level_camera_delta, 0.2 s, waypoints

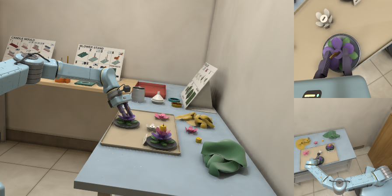R -57 337 1028, 56 74 -36, -54 0 -84, 30. Base. Camera 389, 3 24 97, 99 -12 0

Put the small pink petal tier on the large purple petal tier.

R499499498500500500500 B500500500
